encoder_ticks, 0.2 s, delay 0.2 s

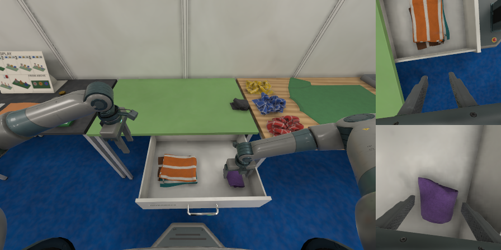R joints 74 43 -124 112 56 -60 82, 448 -272 683, 0 -8 -100, 2 -100 8, 112. L joints 66 54 -68 128 80 -100 -18, 475 264 953, 1 0 -100, -100 -2 -1, 51. Torso joints 743. Base. Head 0 48. Camera 134 0 1466, 67 0 -75, 0 -100 0
2889,2537,638,3318,2688,1366,2984,112,2801,2658,1278,3504,2959,905,1839,51,743,0,0,2048,2049,2594

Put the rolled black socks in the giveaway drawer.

2963,2583,646,3393,2744,1344,2962,115,2801,2658,1277,3504,2958,905,1839,51,743,0,0,2048,2049,2594
